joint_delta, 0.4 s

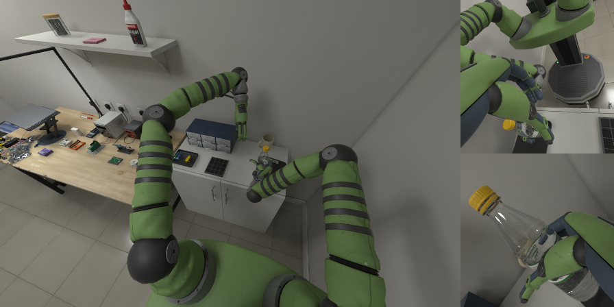R joints -5 72 20 117 23 -99 46, 661 31 133, 84 49 -23, 51 -86 4, 50, tips 14 -1 146, 23 65 142, 6 64 142. L joints 19 56 62 67 -31 106 -109, 622 147 340, 5 1 -100, 88 47 5, 55, tips 15 -6 146, 23 -76 144, 6 -77 144. Torso joints 529. Camera 50 24 841, 64 19 -74, 28 -96 0

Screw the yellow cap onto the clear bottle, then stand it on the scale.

R539487473477487506516485t501507501i499493499m500500499 L598458516497539504543501t500501500i500500500m500499500 T501
